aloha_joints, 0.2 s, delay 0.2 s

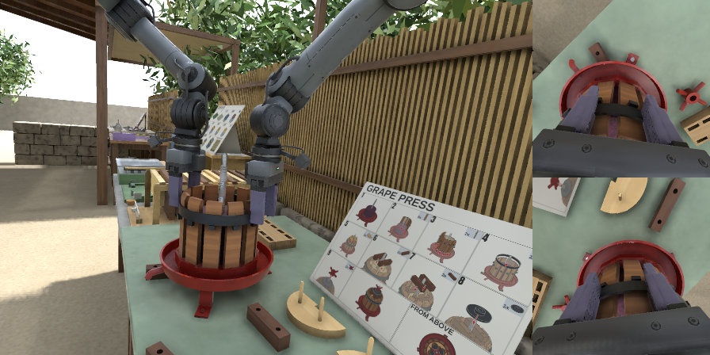R joints 58 46 -117 103 -45 -33 51, 284 -248 193, 0 -3 -100, -100 1 0, 60. L joints 63 -4 -124 81 -56 -22 86, 284 -34 193, 0 2 -100, 100 -1 0, 60. Torso joints 704. Base. Camera -334 -479 396, 92 35 -18, 37 -93 9
[1.093, -0.074, -2.162, 1.410, -0.976, -0.391, 1.507, 0.64, 1.018, 0.795, -2.045, 1.803, -0.779, -0.571, 0.884, 0.64, 0.704, 0.000, 0.000, 0.000]

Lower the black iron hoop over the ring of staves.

[1.138, 0.010, -2.187, 1.525, -0.939, -0.408, 1.512, 0.64, 0.961, 0.907, -2.019, 1.801, -0.695, -0.593, 1.110, 0.98, 0.704, 0.000, 0.000, 0.000]
